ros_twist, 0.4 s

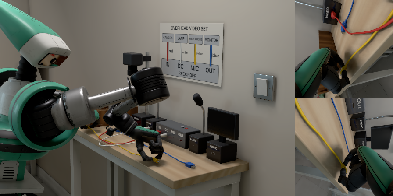R 471 -150 874, 2 -60 -80, 100 2 1, 2, tips 18 34 106, 18 58 108, 6 44 68, -9 40 61, -21 39 56. L 461 402 874, -1 60 -80, -100 -2 0, 1, tips 18 -35 106, 18 -58 107, 6 -44 68, -10 -40 61, -21 -39 55. Base. Camera -298 -1301 1351, 53 83 -18, 84 -54 0

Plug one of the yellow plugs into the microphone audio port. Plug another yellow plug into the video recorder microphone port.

right_twist: {linear: {x: -0.026, y: 0.008, z: 0.091}, angular: {x: 0.00, y: 0.00, z: 0.00}}
right_gripper: {position: 0.000}
right_thumb: {thumb_x: 0.001, thumb_y: 0.011, thumb_z: -0.006}
right_index: {index_x: 0.002, index_y: -0.008, index_z: -0.004}
right_middle: {middle_x: 0.000, middle_y: 0.000, middle_z: -0.009}
right_ring: {ring_x: -0.001, ring_y: 0.004, ring_z: -0.009}
right_little: {little_x: -0.001, little_y: 0.003, little_z: -0.006}
left_twist: {linear: {x: -0.026, y: -0.008, z: 0.091}, angular: {x: 0.00, y: 0.00, z: 0.00}}
left_gripper: {position: 0.000}
left_thumb: {thumb_x: 0.001, thumb_y: -0.015, thumb_z: -0.007}
left_index: {index_x: 0.003, index_y: 0.015, index_z: -0.007}
left_middle: {middle_x: 0.000, middle_y: 0.000, middle_z: -0.006}
left_ring: {ring_x: 0.000, ring_y: -0.004, ring_z: -0.009}
left_little: {little_x: -0.001, little_y: -0.004, little_z: -0.005}
cmd_vel: {linear: {x: 0.000, y: 0.000}, angular: {z: 0.000}}
